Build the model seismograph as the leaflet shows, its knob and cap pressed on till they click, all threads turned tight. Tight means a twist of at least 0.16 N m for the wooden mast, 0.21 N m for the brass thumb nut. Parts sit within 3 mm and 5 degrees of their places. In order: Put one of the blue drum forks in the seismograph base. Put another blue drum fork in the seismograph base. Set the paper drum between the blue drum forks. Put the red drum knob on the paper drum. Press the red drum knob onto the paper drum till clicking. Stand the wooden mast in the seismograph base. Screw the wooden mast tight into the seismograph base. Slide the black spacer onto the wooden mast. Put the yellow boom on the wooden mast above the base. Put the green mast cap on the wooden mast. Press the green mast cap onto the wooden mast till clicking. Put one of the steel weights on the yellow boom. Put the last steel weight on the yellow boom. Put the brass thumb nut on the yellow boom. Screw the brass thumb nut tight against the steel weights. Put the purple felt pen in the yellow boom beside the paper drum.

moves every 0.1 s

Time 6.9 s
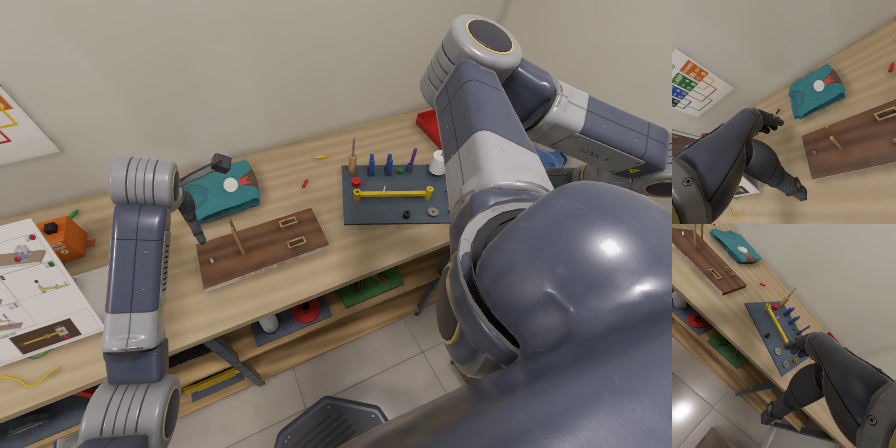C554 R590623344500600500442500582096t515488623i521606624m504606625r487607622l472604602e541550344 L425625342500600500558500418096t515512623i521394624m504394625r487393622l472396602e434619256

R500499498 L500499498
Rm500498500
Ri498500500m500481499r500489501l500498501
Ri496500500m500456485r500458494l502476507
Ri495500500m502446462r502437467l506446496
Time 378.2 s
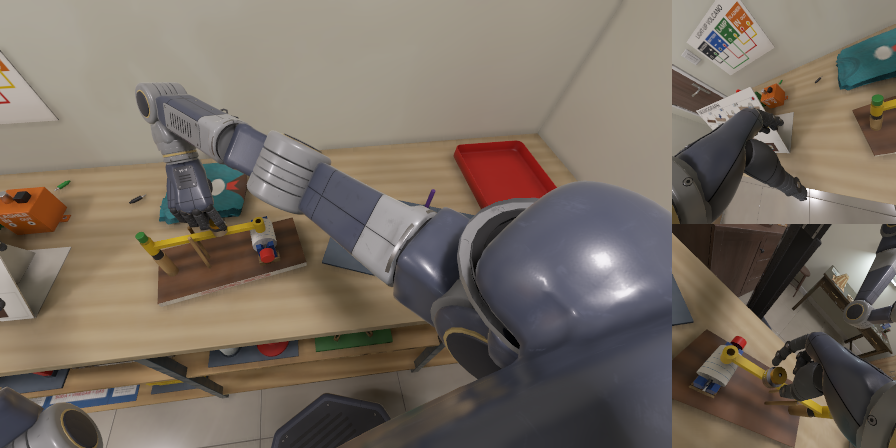C553 R438620343499600501530502405009t499529625i532562626m506544570r490540563l478540556e487566322 L371599301500600500558500418096t515512623i521394624m504394625r487393622l472396602e416608244

Rt506510499i495490498
Rt508510499i494490497
Rt508506500i495493498
Rt509505500i495494498
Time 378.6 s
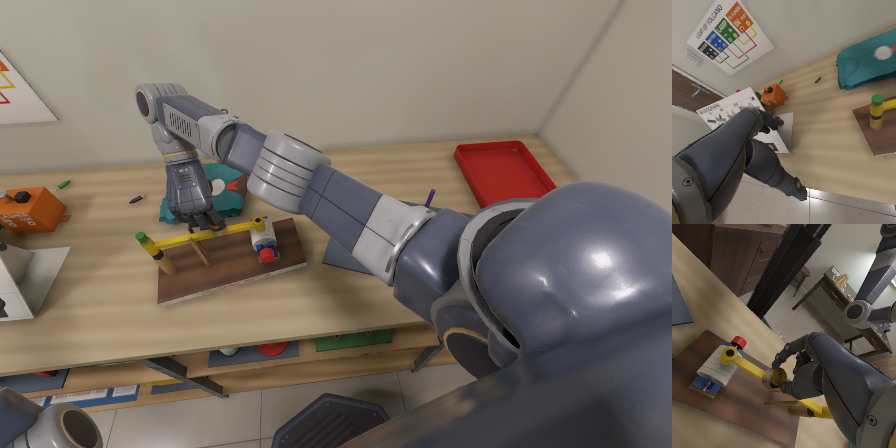C553 R438620343499600501530502405002t501534624i529558625m506544570r490540563l478540556e487566322 L371599301500600500558500418096t515512623i521394624m504394625r487393622l472396602e416608244

Rt509504500i494494498
Rt510505499i494494497
Rt511506498i494494497
Rt512506498i494494497
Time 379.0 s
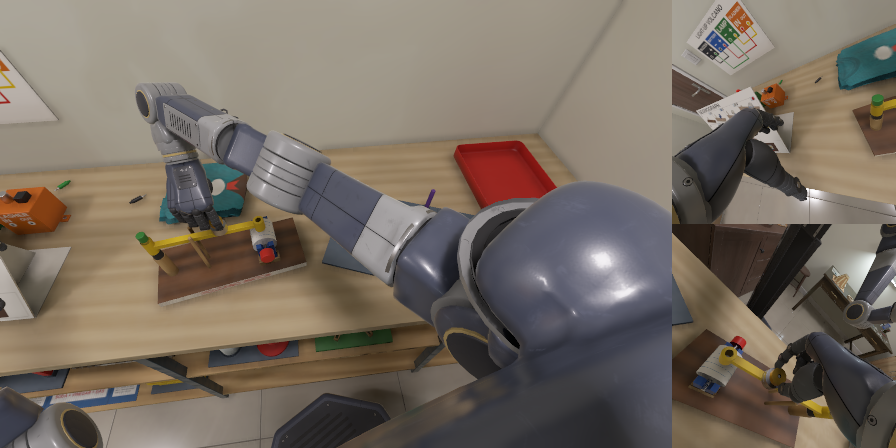C553 R438620343499600501531502405007t505530625i524561625m506544570r490540563l478540556e487566322 L371599301500600500558500418096t515512623i521394624m504394625r487393622l472396602e416608244

Rt512507498i494493498
Rt511509498i495493498
hold
Rt504498500i498503500
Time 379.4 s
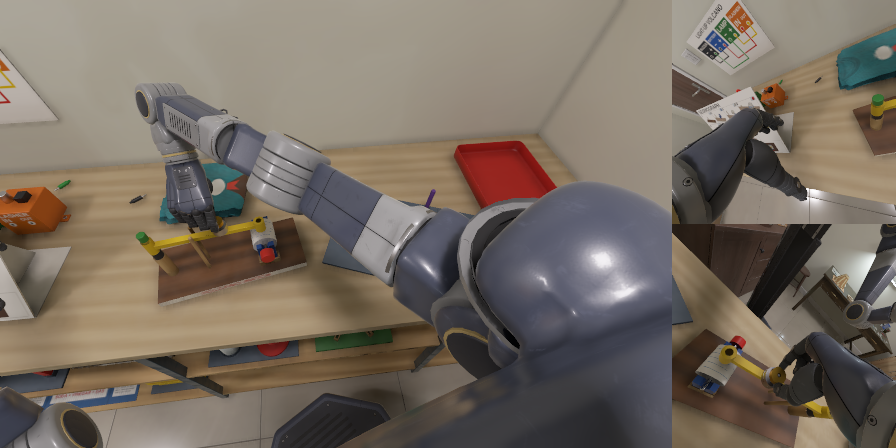C553 R435623345498600501530502405011t512528625i516563626m506544570r490540563l478540556e484569324 L368602303500600500557500418096t515512623i521394624m504394625r487393622l472396602e413611246

Rt503495500i499506500
Rt502495500i501505500
Rt495498500i505502500
Rt488502500i511498500
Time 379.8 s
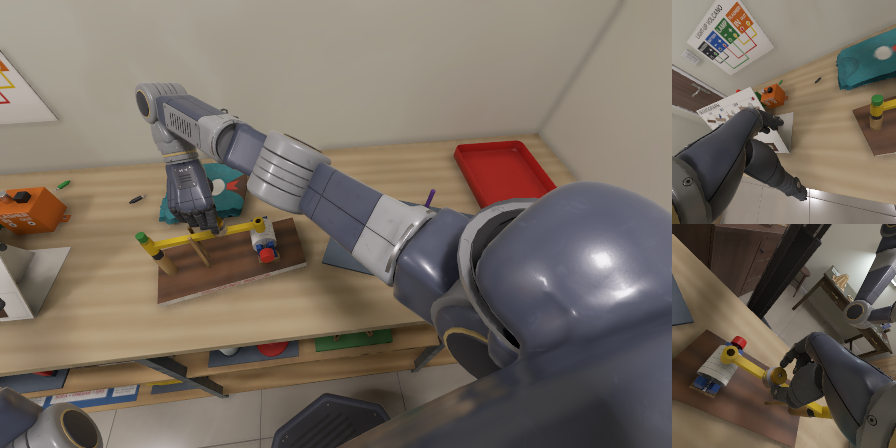C553 R438620343499600501530502405019t513523625i517568626m506544570r490540563l478540556e487566322 L371599301500600500558500418096t515512623i521394624m504394625r487393622l472396602e416608244

Rt485506500i514494500
Rt489508500i511492500
Rt497509499i504492499
Rt505510499i497491498
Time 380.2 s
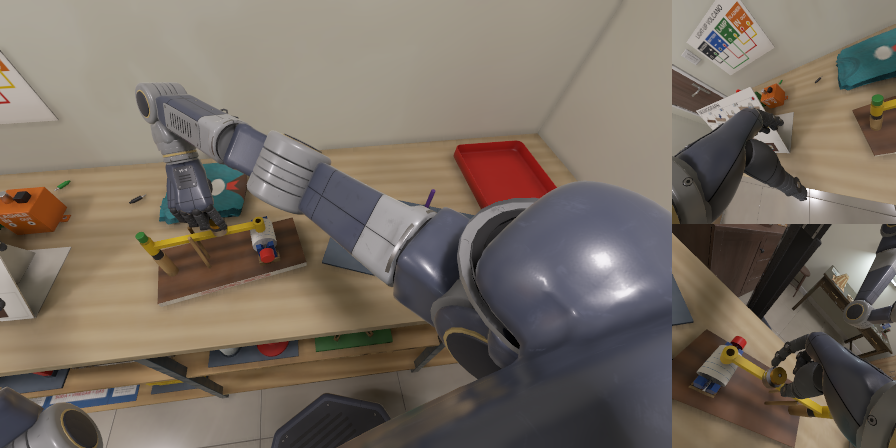C553 R438620343499600501530502405007t498530625i532560626m506544570r490540563l478540556e487566322 L371599301500600500558500418096t515512623i521394624m504394625r487393622l472396602e416608244

Rt508511499i494490497
Rt508506500i494493498
Rt509505500
Rt509504500i495494498
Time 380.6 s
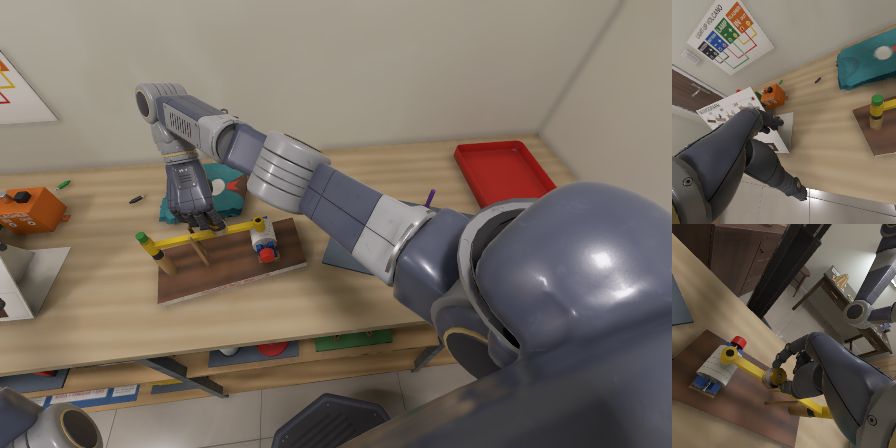C553 R438620343499600501531502405003t501533625i528559626m506544570r490540563l478540556e487566322 L371599301500600500558500418096t515512623i521394624m504394625r487393622l472396602e416608244

Rt510505499i495494497
Rt511505498i494494497
Rt511506498i493494497
Rt511507498i493493498
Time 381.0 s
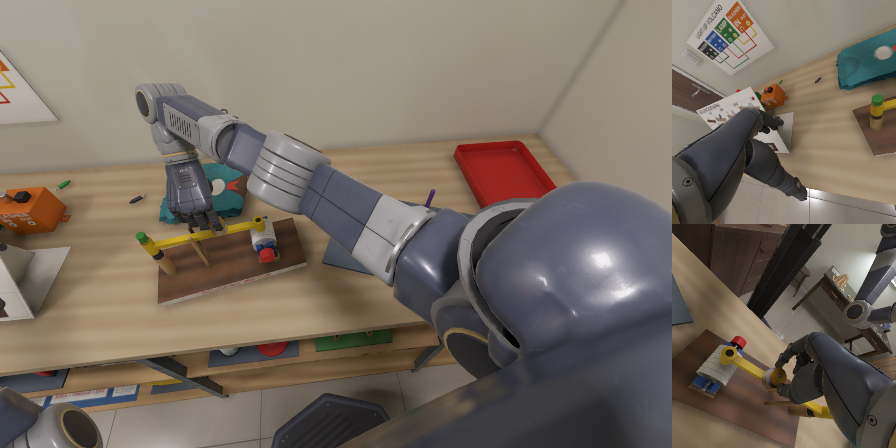C553 R435623345499600501530502405009t507529625i522562625m506544570r490540563l478540556e484569324 L368602303500600500557500418096t515512623i521394624m504394625r487393622l472396602e413611246

Rt510509498i495492498
Rt509510497i497492497
Rt503499500i497501500
Rt502496500i499504500
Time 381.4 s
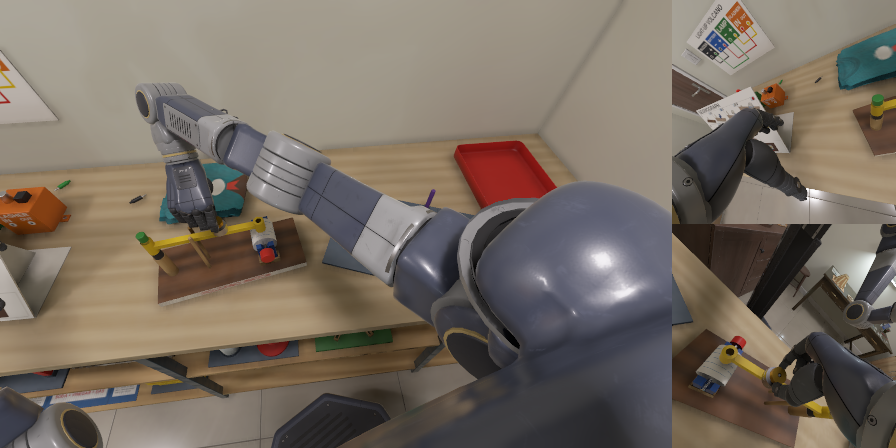C553 R435623345499600501530502405012t514527625i516564626m506544570r490540563l478540556e484569324 L368602303500600500557500418096t515512623i521394624m504394625r487393622l472396602e413611246

Rt501496500i500505500
Rt497497500i503504500
Rt490500500i509500500
Rt486505500i514496500
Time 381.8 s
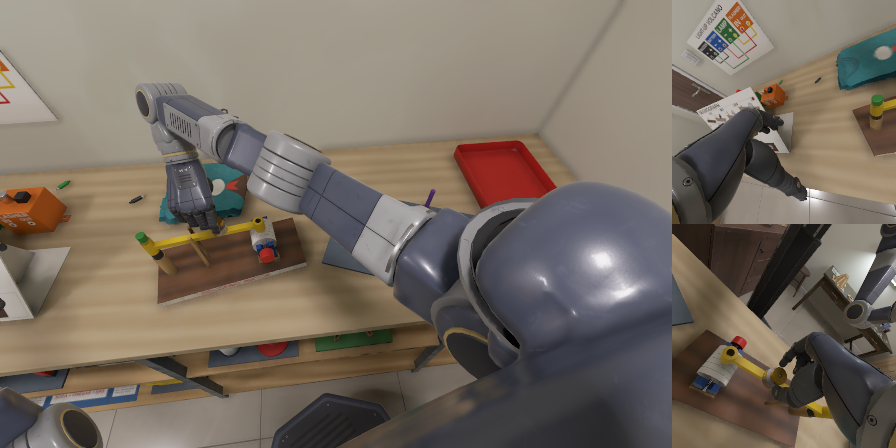C553 R438620343499600501530502405019t510523625i520568626m506544570r490540563l478540556e487566322 L371599301500600500558500418096t515512623i521394624m504394625r487393622l472396602e416608244

Rt486508500i513493500
Rt493509499i506492499
Rt502509499i499491498
Rt507510499i494490498
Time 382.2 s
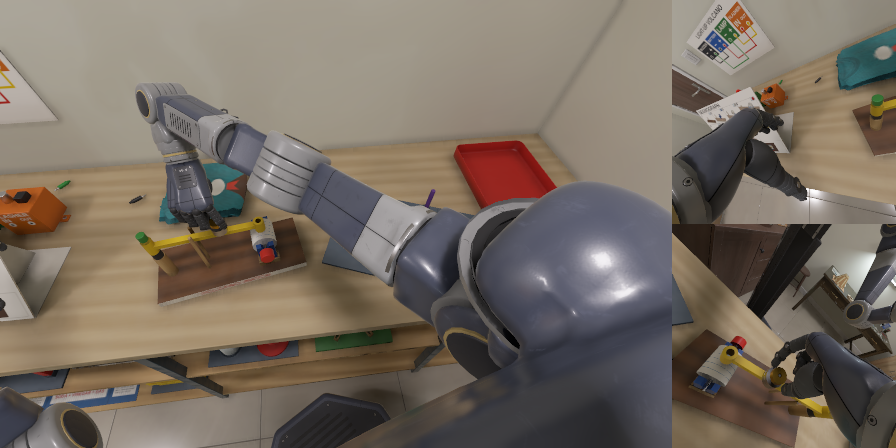C553 R438620343499600501530502405004t499533624i531559625m506544570r490540563l478540556e487566322 L371599301500600500558500418096t515512623i521394624m504394625r487393622l472396602e416608244

Rt508509499i494491498
Rt508505500i495494498
Rt509504500
Rt510504500i495495498
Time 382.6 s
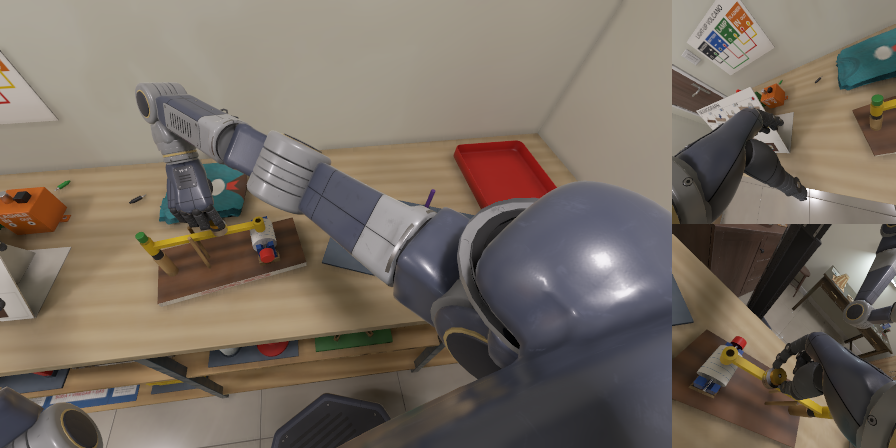C553 R438620343499600501531502405003t502533624i528559625m506544570r490540563l478540556e487566322 L371599301500600500558500418096t515512623i521394624m504394625r487393622l472396602e416608244

Rt510505499i494495498
Rt511505498i494494497
Rt511506498i494494497
Rt511508497i494493497
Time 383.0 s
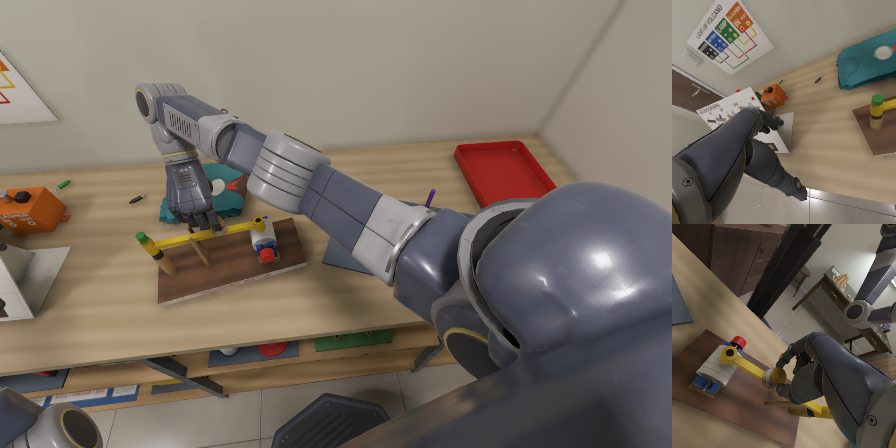C553 R435623345499600501530502405010t508528625i521562625m506544570r490540563l478540556e484569324 L368602303500600500557500418096t515512623i521394624m504394625r487393622l472396602e413611246

Rt510509498
Ri498492498
Rt503498500i498504500
Rt502495500i499506500
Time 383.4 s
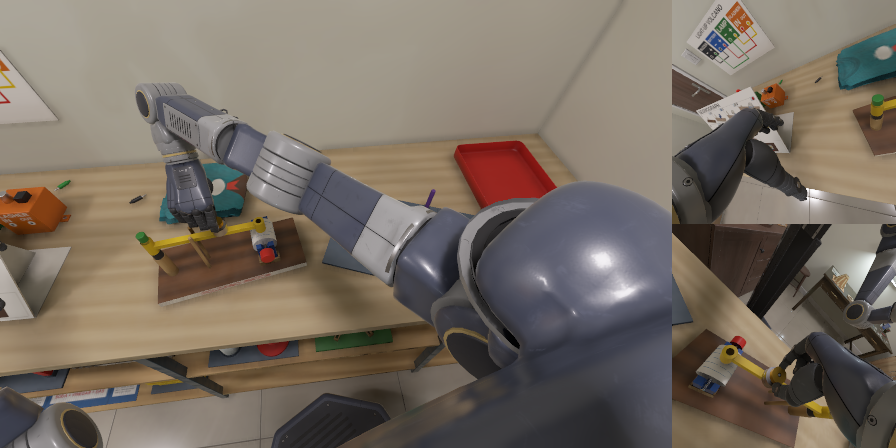C553 R435623345499600501530502405013t514527625i516564625m506544570r490540563l478540556e484569324 L368602303500600500557500418096t515512623i521394624m504394625r487393622l472396602e413611246

Rt499496500i501505500
Rt493498500i507502500
Rt487503500i512497500
Rt485507500i514493500
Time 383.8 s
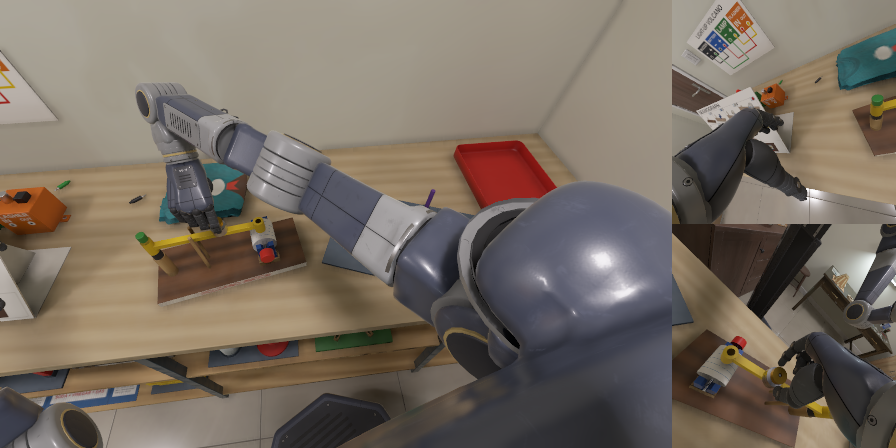C553 R438620343499600501530502405018t507523625i523568625m506544570r490540563l478540556e487566322 L371599301500600500558500418096t515512623i521394624m504394625r487393622l472396602e416608244

Rt490508500i509492500
Rt498509499i502492499
Rt506510499i496491498
Rt509510499i494490498
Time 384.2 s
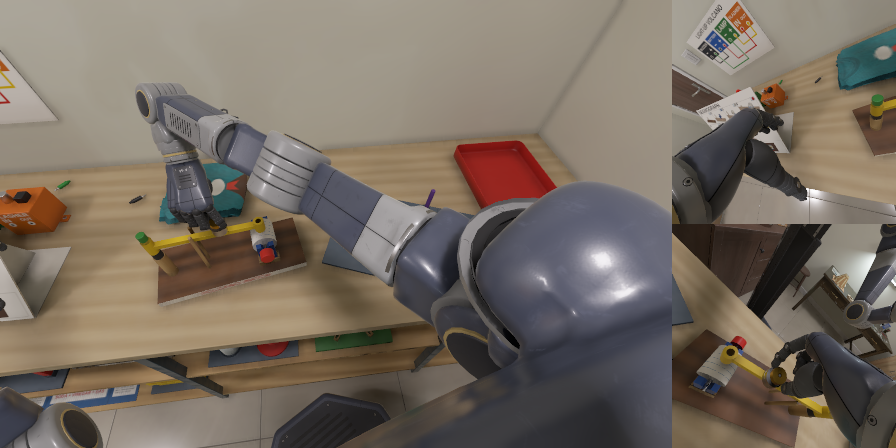C553 R438620343499600501530502405002t500534624i530558625m506544570r490540563l478540556e487566322 L371599301500600500558500418096t515512623i521394624m504394625r487393622l472396602e416608244

Rt508505500i495493498
Rt508504500i495494498
Rt509504499i495494497
Rt510505499i494495498
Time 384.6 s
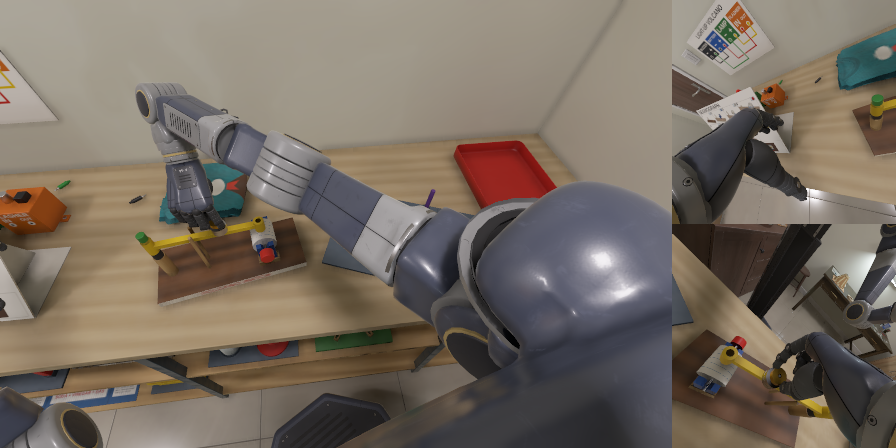C553 R438620343499600501531502405004t502532625i527559625m506544570r490540563l478540556e487566322 L371599301500600500558500418096t515512623i521394624m504394625r487393622l472396602e416608244

Rt511506498i494495497
Rt511506498i493494497
Rt511508498i494493497
Rt510509498i495493498
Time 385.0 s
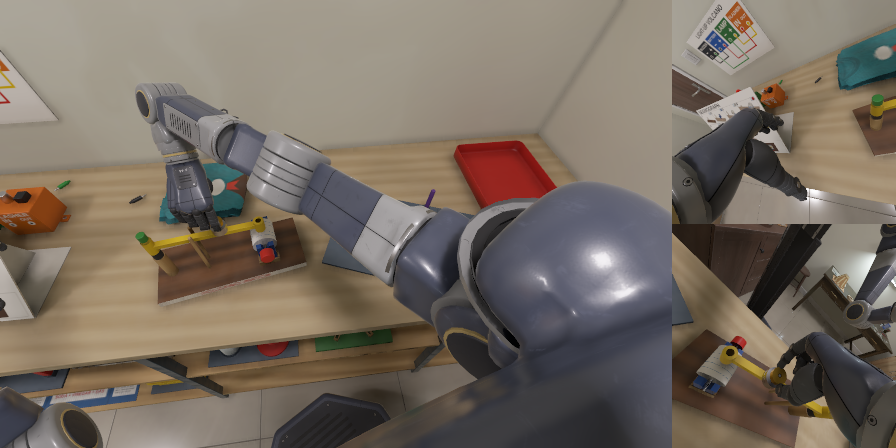C553 R435623345499600501530502405011t509527625i519562625m506544570r490540563l478540556e484569324 L368602303500600500557500418096t515512623i521394624m504394625r487393622l472396602e413611246

Rt509510498i497492498
Rt504499500i497502500
Rt502496500i499505500
Rt501496500i500505500
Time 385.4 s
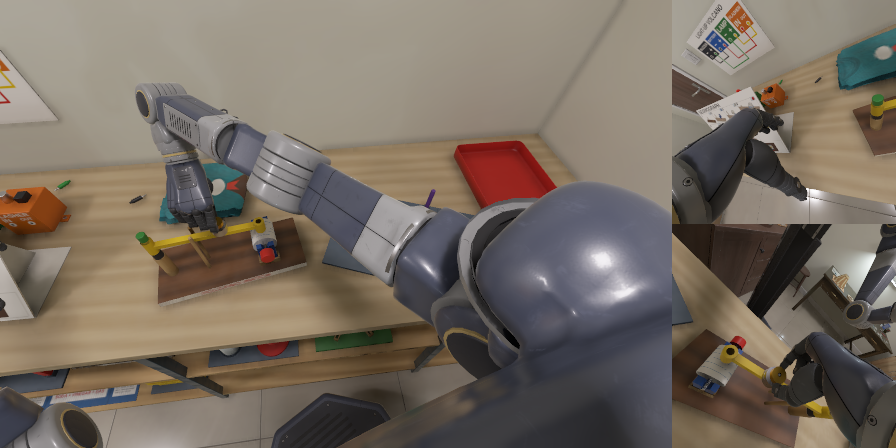C553 R438620343499600501531502405015t514525625i515566626m506544570r490540563l478540556e487566322 L371599301500600500558500418096t515512623i521394624m504394625r487393622l472396602e416608244

Rt496498500i505503500
Rt490501500i511499500
Rt485506500i514495500
Rt487508500i512493500
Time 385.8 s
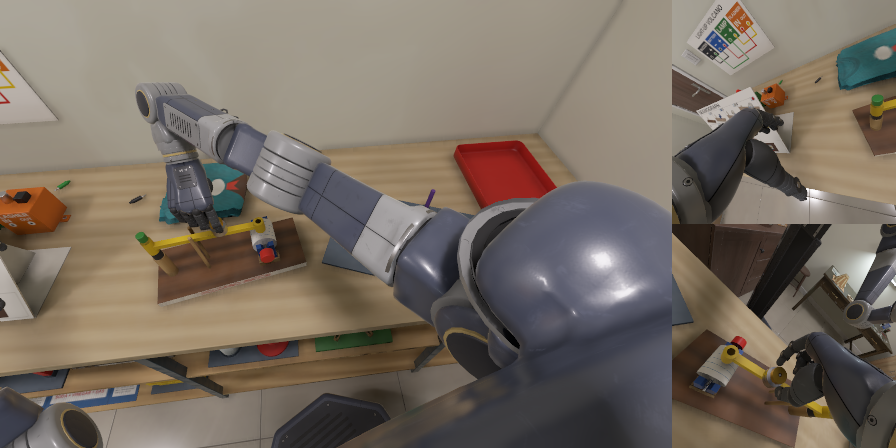C553 R438620343499600501530502405016t504525625i526567626m506544570r490540563l478540556e487566322 L371599301500600500558500418096t515512623i521394624m504394625r487393622l472396602e416608244

Rt495508499i505492499
Rt503510499i498491498
Rt508510499i494489498
Rt509506500i494492498
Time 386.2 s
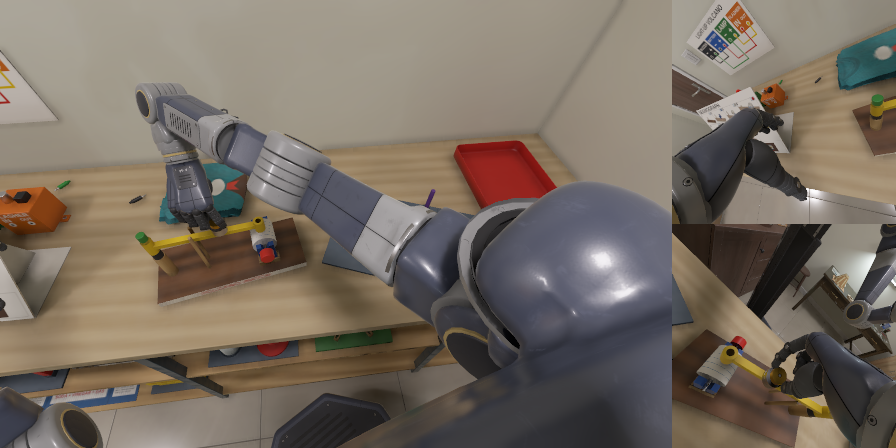C553 R435623345499600501530502405002t500534625i530558625m506544570r490540563l478540556e484569324 L368602303500600500557500418096t515512623i521394624m504394625r487393622l472396602e413611246

Ri495493498
Rt509505500i495494498
Rt510505499i495494497
Rt511505498i494495497
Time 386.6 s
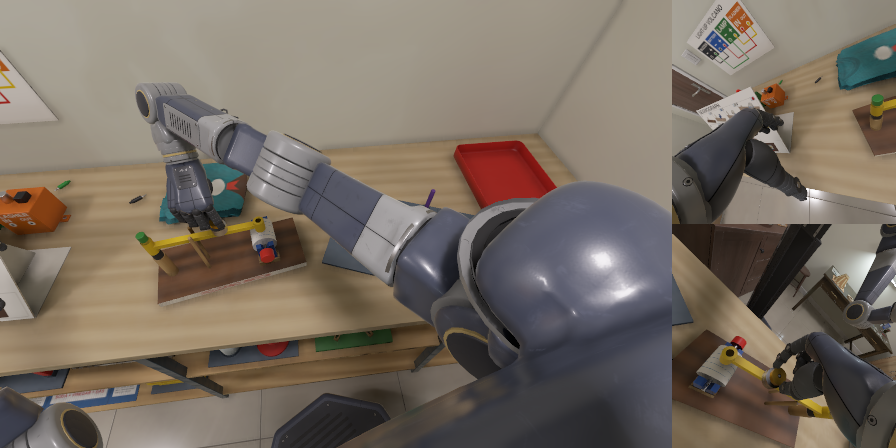C553 R438620343499600501531502405006t502531625i527559626m506544570r490540563l478540556e487566322 L371599301500600500558500418096t515512623i521394624m504394625r487393622l472396602e416608244

Rt511506498i493494497
Rt512507498i494494498
Rt511509498i495493498
Rt510510498i496493498
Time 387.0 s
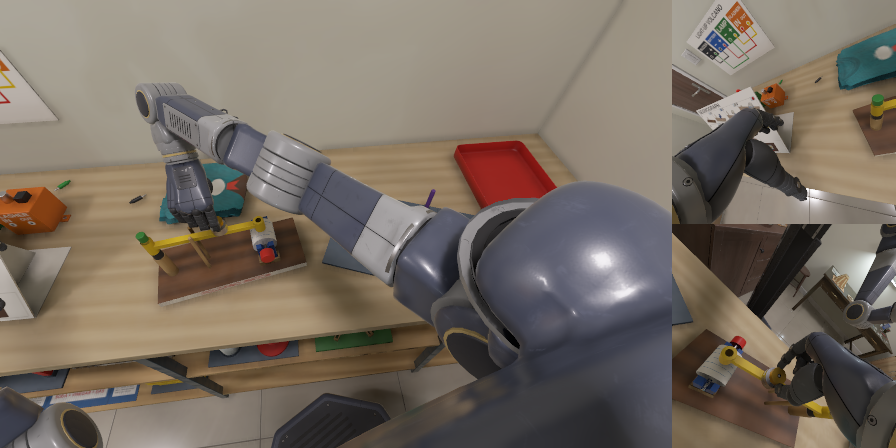C553 R435623345499600501530502405011t510527625i519563626m506544570r490540563l478540556e484569324 L368602303500600500557500418096t515512623i521394624m504394625r487393622l472396602e413611246

Rt505500500i496502500
Rt503497500i498504500
Rt502495500i499505500
Rt499497500i502504500
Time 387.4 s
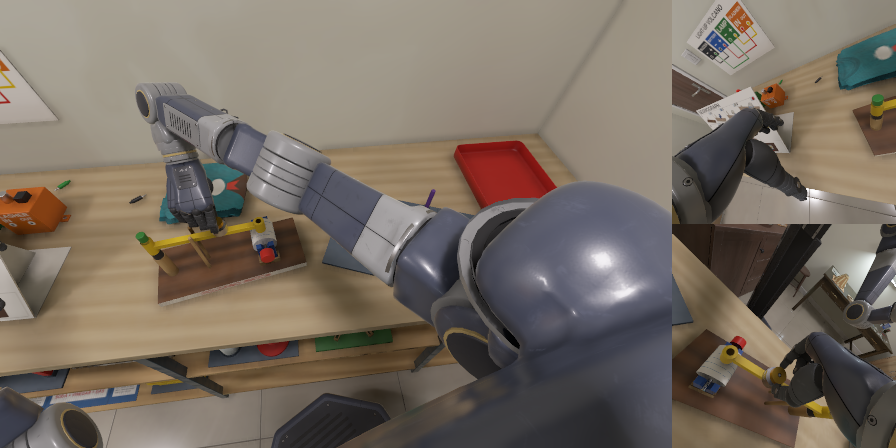C553 R438620343499600501530502405016t514524625i515567626m506544570r490540563l478540556e487566322 L371599301500600500558500418096t515512623i521394624m504394625r487393622l472396602e416608244

Rt492500500i508501500
Rt486504500i513496500
Rt486507500i514493500
Rt492508499i508492499
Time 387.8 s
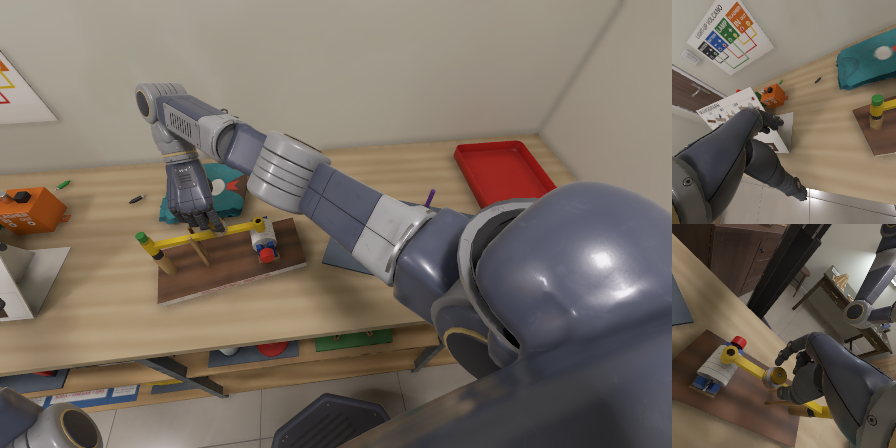C553 R438620343499600501530502405014t501526625i529565626m506544570r490540563l478540556e487566322 L371599301500600500558500418096t515512623i521394624m504394625r487393622l472396602e416608244

Rt500509499i500492499
Rt506510499i495490498
Rt508510499i494490497
Rt509506500i496493498
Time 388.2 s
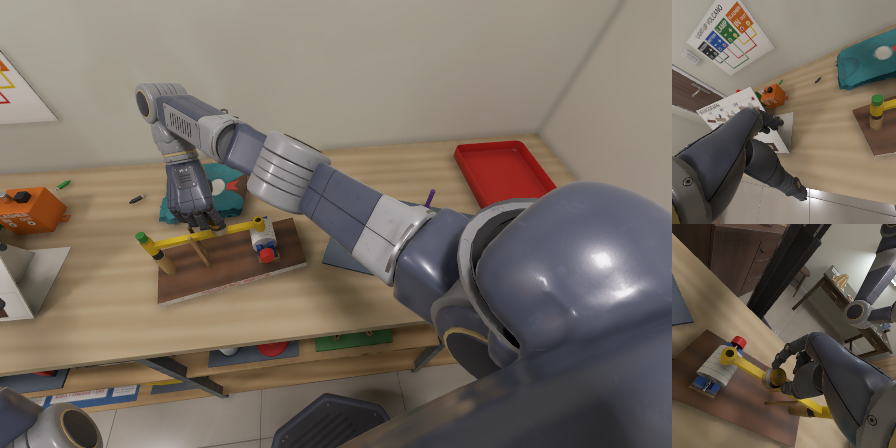C553 R438620343499600501530502405002t500534624i529558625m506544570r490540563l478540556e487566322 L371599301500600500558500418096t515512623i521394624m504394625r487393622l472396602e416608244

Rt509505500i495494498
Rt510504500i495494498
Rt510505499i494494497
Rt511506498i494494497
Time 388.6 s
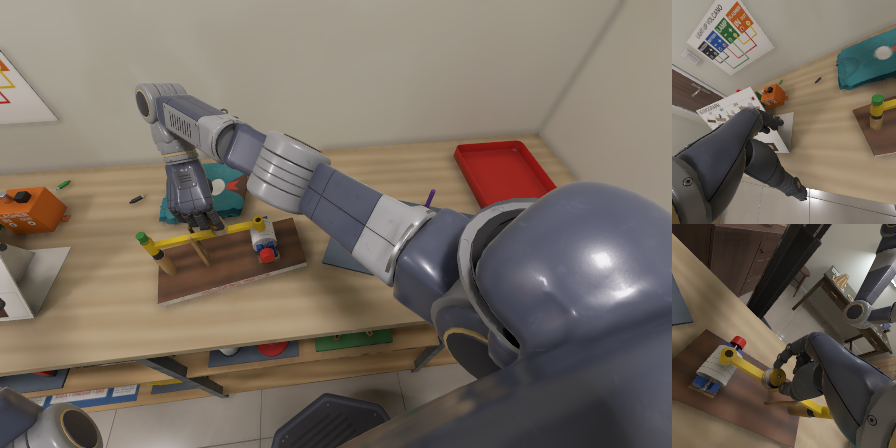C553 R438620343499600501531502405006t503531625i526560626m506544570r490540563l478540556e487566322 L371599301500600500558500418096t515512623i521394624m504394625r487393622l472396602e416608244

Rt512507498i494494497
Rt512507498i494494498
Rt511509498i495493498
Rt510510498
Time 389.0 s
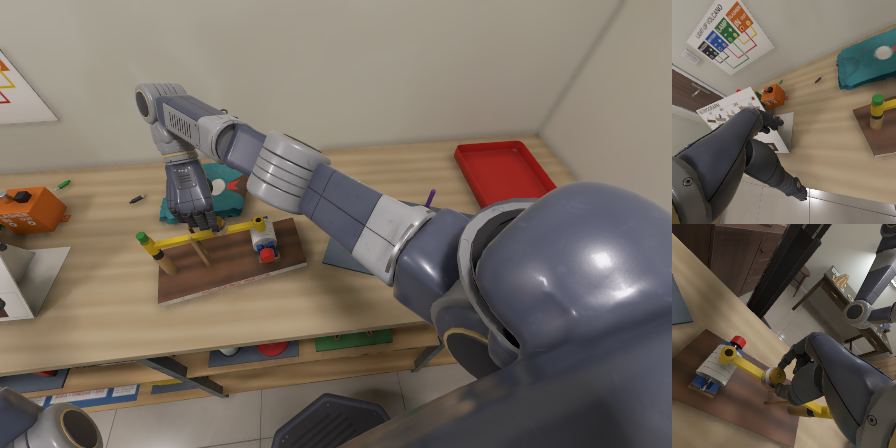C553 R435623345499600501530502405011t510528625i517563626m506544570r490540563l478540556e484569324 L368602303500600500557500418096t515512623i521394624m504394625r487393622l472396602e413611246

Rt505498500i498503500
Rt503495500i499506500
Rt501495500i500505500
Rt495498500i505502500
